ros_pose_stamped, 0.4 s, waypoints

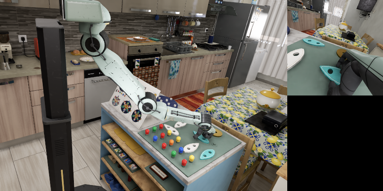R 745 -167 14, -4 31 -95, 99 12 0, 35, tips 21 19 134, 21 93 136, 8 52 89, -13 49 80. Base. Camera -166 -982 812, 44 79 -43, 89 -43 11
pose: {position: {x: 0.7452, y: -0.1671, z: 0.0135}, orientation: {x: -0.657, y: -0.738, z: -0.104, w: 0.116}}
gripper: {position: 0.0346}
thumb: {thumb_x: 0.0209, thumb_y: 0.0190, thumb_z: 0.1345}
index: {index_x: 0.0207, index_y: 0.0934, index_z: 0.1358}
middle: {middle_x: 0.0078, middle_y: 0.0520, middle_z: 0.0891}
ring: {ring_x: -0.0135, ring_y: 0.0487, ring_z: 0.0801}
base: {forward: 0.0000, left: 0.0000, turn_left: 0.000}

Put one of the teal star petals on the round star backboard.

pose: {position: {x: 0.7454, y: -0.1671, z: 0.0123}, orientation: {x: -0.657, y: -0.738, z: -0.103, w: 0.115}}
gripper: {position: 0.0269}
thumb: {thumb_x: 0.0222, thumb_y: 0.0245, thumb_z: 0.1282}
index: {index_x: 0.0218, index_y: 0.0878, index_z: 0.1300}
middle: {middle_x: 0.0078, middle_y: 0.0523, middle_z: 0.0886}
ring: {ring_x: -0.0135, ring_y: 0.0487, ring_z: 0.0802}
base: {forward: 0.0001, left: 0.0000, turn_left: 0.000}
